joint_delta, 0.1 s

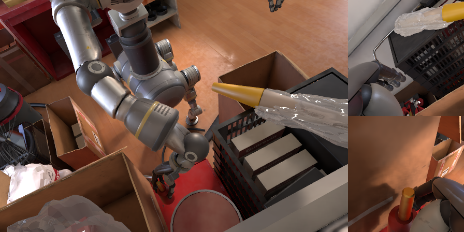R joints 109 14 -114 46 -103 96 23, 764 -254 781, 43 -42 -80, -86 -46 -22, 33, tips 14 15 104, 19 59 106, 3 62 106, -11 56 102, -24 56 92. L joints 39 49 27 142 62 -115 27, 494 336 997, 0 0 -100, -100 0 0, 81, tips 13 10 103, 18 -89 104, 3 -90 105, -11 -90 102, -24 -88 86. Torso joints 149. Camera 998 -222 1446, -55 16 -82, 51 84 -17

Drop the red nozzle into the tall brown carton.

R516516503538503514515486t502533489i498481494m500488497r500496499l500501500 L500500499500500500500500
